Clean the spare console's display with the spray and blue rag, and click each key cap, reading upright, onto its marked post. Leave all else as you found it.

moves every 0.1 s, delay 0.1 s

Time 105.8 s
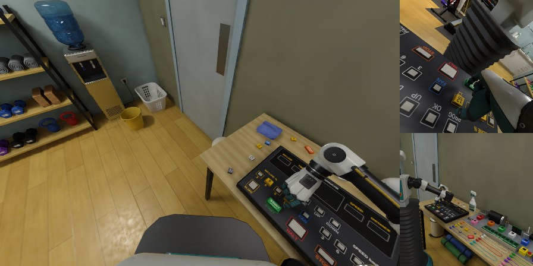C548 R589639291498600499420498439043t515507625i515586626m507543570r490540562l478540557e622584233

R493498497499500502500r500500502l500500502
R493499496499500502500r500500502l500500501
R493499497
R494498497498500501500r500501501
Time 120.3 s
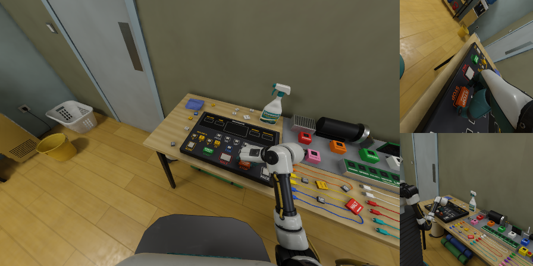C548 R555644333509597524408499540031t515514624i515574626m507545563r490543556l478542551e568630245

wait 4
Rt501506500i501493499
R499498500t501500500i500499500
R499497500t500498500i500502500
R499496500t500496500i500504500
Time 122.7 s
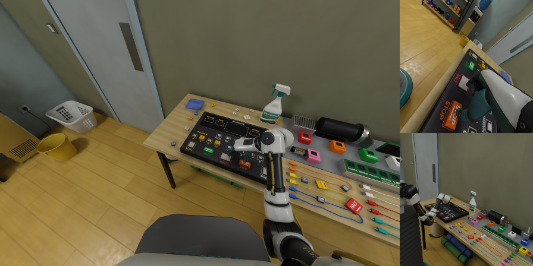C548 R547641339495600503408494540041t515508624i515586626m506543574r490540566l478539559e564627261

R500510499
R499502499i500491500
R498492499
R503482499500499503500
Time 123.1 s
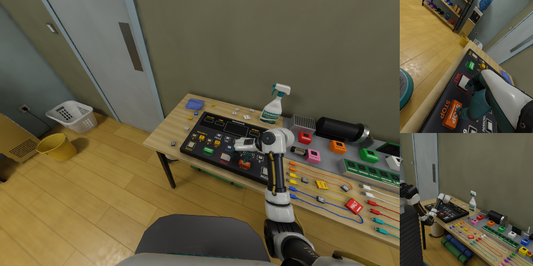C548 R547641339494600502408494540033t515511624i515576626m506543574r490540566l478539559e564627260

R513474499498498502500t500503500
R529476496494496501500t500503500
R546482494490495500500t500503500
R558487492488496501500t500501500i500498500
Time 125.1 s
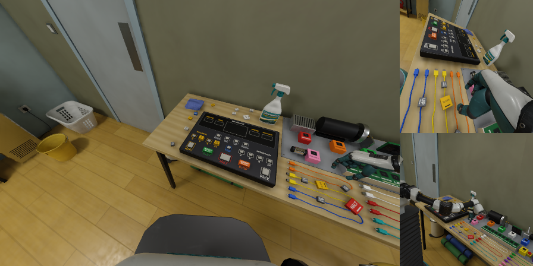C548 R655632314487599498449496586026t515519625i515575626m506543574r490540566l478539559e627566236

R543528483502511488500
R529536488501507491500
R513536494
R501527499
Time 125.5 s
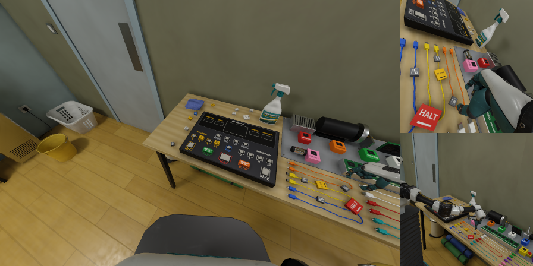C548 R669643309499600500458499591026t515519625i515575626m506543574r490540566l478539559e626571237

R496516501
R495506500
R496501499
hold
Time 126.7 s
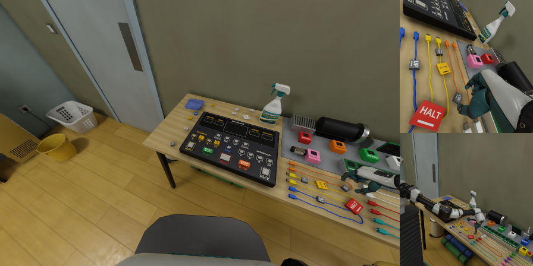C548 R669650309500600500458500591026t515519625i515575626m506543574r490540566l478539559e623579239

R498497499500501500500
hold
hold
R496507498t500505500i500494500
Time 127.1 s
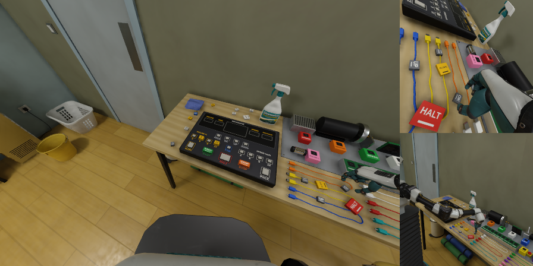C548 R669650309500600500458500591026t515519625i515575626m506543574r490540566l478539559e624578239

R495515497500501499500
R496517497t500505500i500494500
R497512498t500505500i500494500
R497506499t500504500i500494500
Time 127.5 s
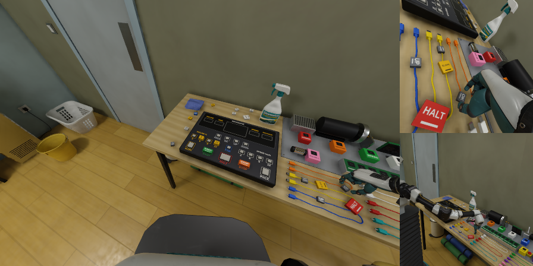C548 R669655308500600500459500591018t515524625i515569626m506543574r490540566l478539559e622582240

Rt500505500i500494500
Rt499505500i500494500
R498499499500500500500t500502499i500496499
Rt500506498i501492497m500500499r500500499l501500499
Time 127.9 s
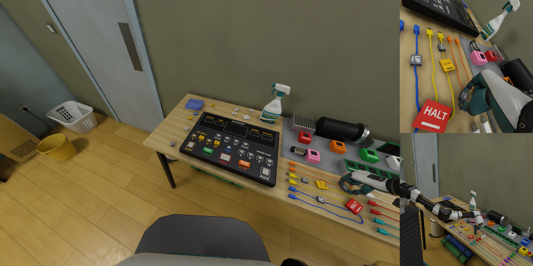C548 R669656309500600500459500591012t515527625i515565626m506543574r490540566l478539559e622583240

Rt501510497i502488496m500500497r500500497l501500497
Rt501512497i502488496
Rm500500497r500500497l501500497
Rm500500497r500500497
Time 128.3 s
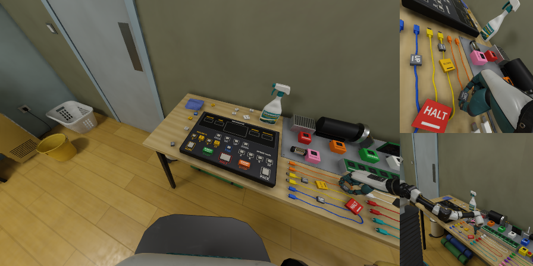C548 R669657309500600500459500591011t515527624i516563625m506544571r490540563l479539557e622583241

R498497499i501489497m500500497l501501498
R498495499m500500497r500500497l500500498
R498489499
R498477499m500500497r500501497l500500498
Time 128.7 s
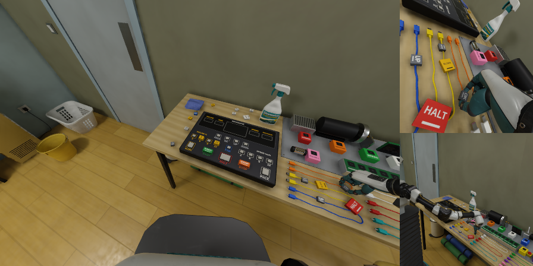C548 R669656308500600500459500591011t515527624i515564625m506544568r490540560l479540554e622583240

R498465499
R495451500501499501500m500500497r500501498l500501498
R488444502501498504500
R472451509501495510500
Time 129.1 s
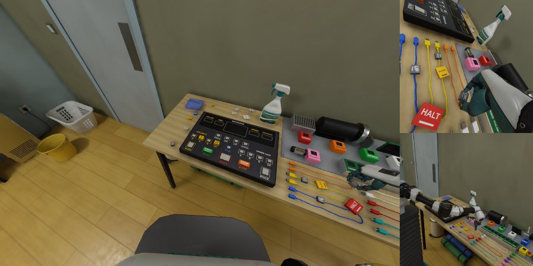C548 R668642309499600501458499591011t515528624i515564625m506544564r490541557l479540552e626571235

R456466515502491515500t502512497m500501499r500501499l500501499
R446481520502487518500
R444489523501486517500
R443493526501484515500t501512497r499501499
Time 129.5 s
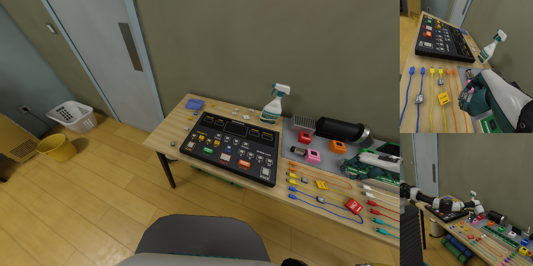C548 R651630315479598501448488584012t516528624i515564625m506545563r490542556l478541551e628563236

R443494528500483511500
R443496531500483508500
R443498534500484505500
R444499536500485502500
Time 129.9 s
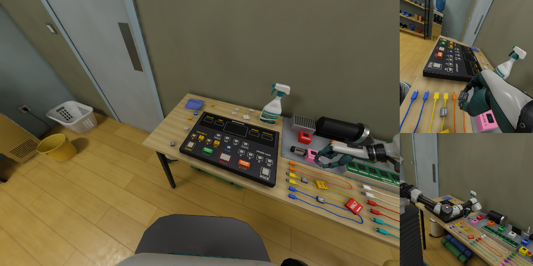C548 R626629328466594494431479569012t516528624i515564625m506545563r490543556l478541551e620585249

R445499536500486500500
R446500536500487498500
R446500536501488496500
R445500536501490494500
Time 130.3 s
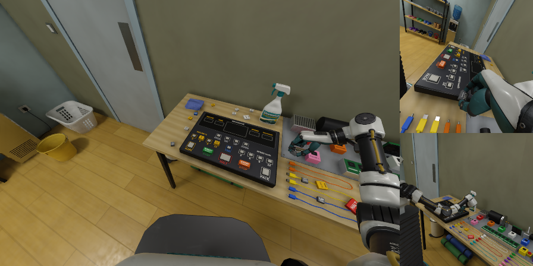C548 R607629341468594488420480556012t516528624i515564625m506545563r490543556l478541551e610594262

R445500535501492493500
R444501533502493493500
R443501532503494493500
R442501529504495492500
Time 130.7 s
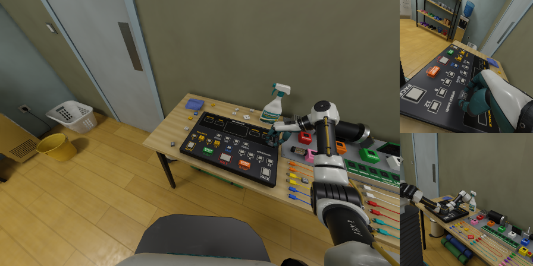C548 R586630355478597487413487547012t516528624i515564625m506545563r490543556l478541551e594601279

R442501527504496492500
R440501525505497492500
R440501523505498492500
R438503520506499492500
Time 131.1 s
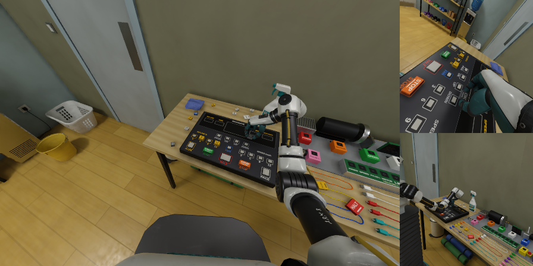C548 R564631366489599491409493541012t516528624i515564625m506545563r490543556l478541551e574605289

R440505517506499492500
R452509513506500493500
R468513508504500495500
R484512503
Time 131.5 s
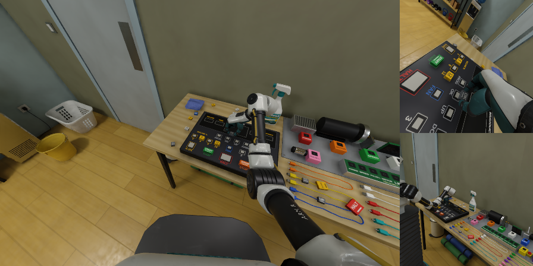C548 R544635373499600499409500540012t516528624i515564625m506545563r490543556l478541551e553607293

R493508500
R498503499501500500500
hold
hold
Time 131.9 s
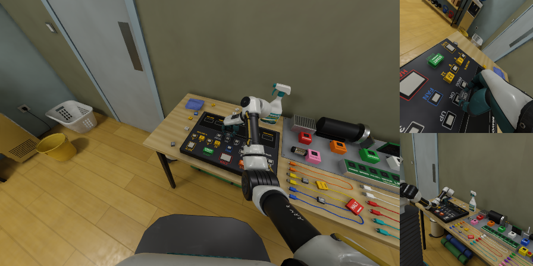C548 R541638374500600500408500540012t516528624i515564625m506545563r490543556l478541551e549608293

hold
Rt500512497r500501500
hold
hold
hold
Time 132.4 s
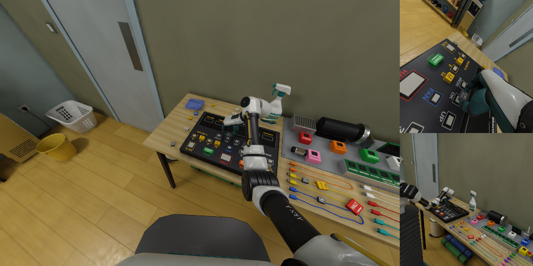C548 R541638374500600500408500540012t515528624i515564625m506545563r490543556l478541551e549608292

hold
R500499499
hold
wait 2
R499505498500501500500
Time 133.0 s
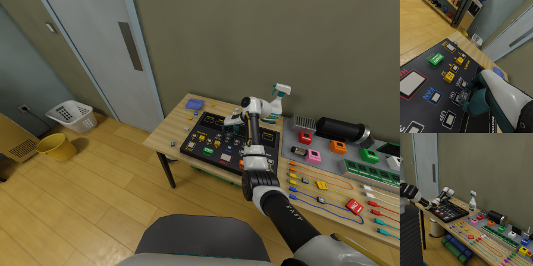C548 R541638374500600500408500540012t515528624i515564625m506545563r490543556l478541551e549608292

R500512497500502500500
R500513497
R500508499
R499505499
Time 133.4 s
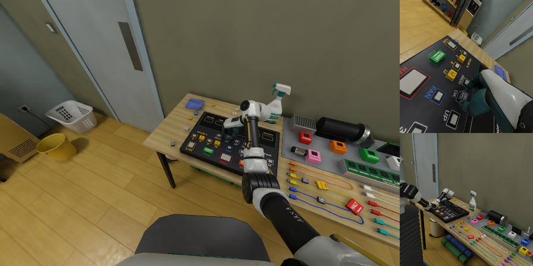C548 R541643374500600500409500542012t515528624i515564625m506545563r490543556l478541551e549610291

R499503499
hold
R499500499
R499499499
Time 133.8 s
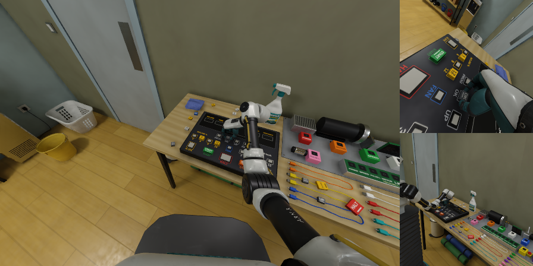C548 R541644374500600500409500542011t515528624i515564625m506545563r490543556l478541551e549610291

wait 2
R499498499t501506499i501494499
R499497499t501500500i500499500
Rt500498500i500502500
R499496499t500496500i500504500
R499490499t500490500i500511500m500500502r500499502l500499501
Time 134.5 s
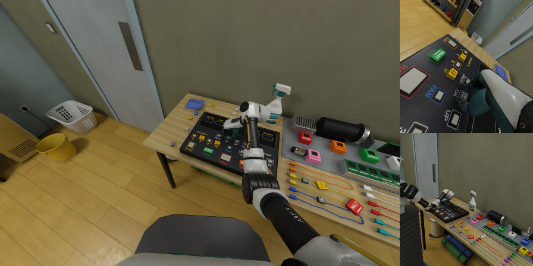C548 R541644374500600500409500542014t515526624i515566626m506545563r490543556l478541551e549610291

R498484500t500486500i500516500m500499506r500500504l501498505
R494484502501500501500m500498507r500499504l500499504
R489488505501500503500t500494500i500506500m500499507r500497504l500499503
R486493507502500504500m500500505r500498504l501499504
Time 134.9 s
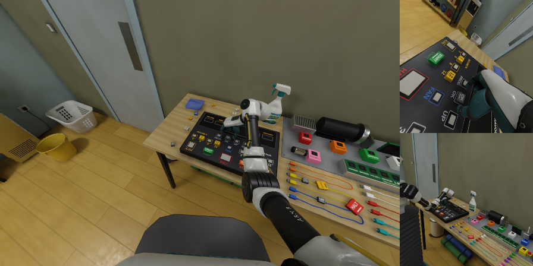C548 R540639374499600501409499542035t515513624i515581626m506543569r490542560l478540555e548609292

R486496508502500504500r500499505l501499504
R486498507502500504500m500501502l501500504
R487499506502500503500m500500501l500500502
R491504504501500502500r500500501
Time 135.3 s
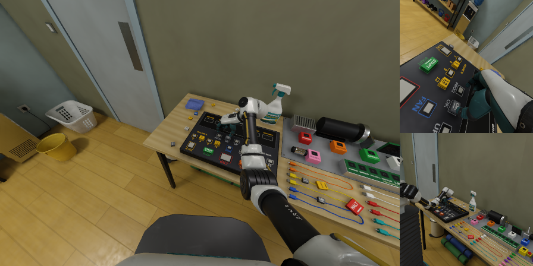C548 R535638377494600502409493542036t515512624i515582626m506543573r490540565l479539559e547608293

R496511501
R499518499
R499520498
R499521497
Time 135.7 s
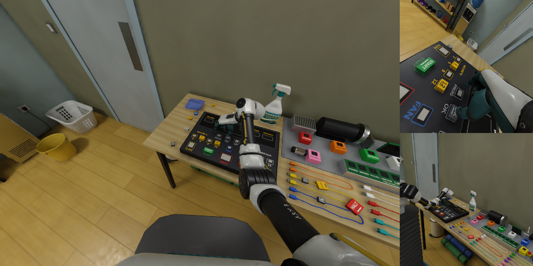C548 R533641380493600504410492542036t516512624i515582626m506543574r490540566l478539560e546607294

hold
hold
hold
R499515498
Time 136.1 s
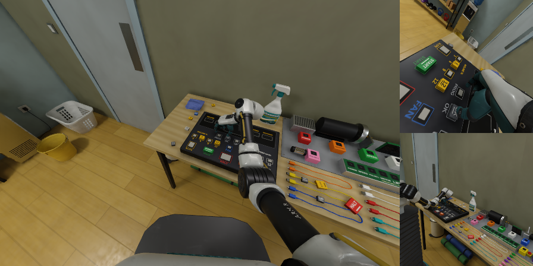C548 R534641381495600504409494542036t515512624i515582626m506543574r490540566l478539560e546607296

R499509497
R499499498
R501489497501501503500t500500502
R511486492501509503500
